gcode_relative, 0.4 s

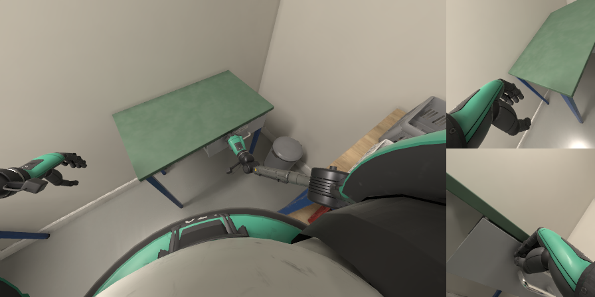R 535 -160 746, 73 15 -67, 65 14 75, 0, tips 14 39 124, 21 49 125, 4 49 124, -12 51 122, -28 53 109. L 387 400 950, 9 -1 -100, -98 18 -9, 44, tips 15 -17 124, 21 -76 125, 4 -77 125, -12 -77 122, -28 -79 109. Base. Head -14 56. Camera 78 -18 1415, 52 -14 -84, -25 -97 1

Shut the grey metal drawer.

T1 G91 G1 X-50.8 Y-19.1 Z18.6 A0.0 B0.0 C0.0 S3.5
T1 M100 (thumb) 0.3 -8.7 0.7
T1 M100 (index) 1.2 11.1 1.7
T1 M100 (middle) 0.1 8.5 1.8
T1 M100 (ring) 0.0 7.3 0.0
T1 M100 (little) -0.6 5.8 0.0
T2 G91 G1 X0.0 Y0.0 Z0.0 A0.0 B0.0 C0.0 S44.2
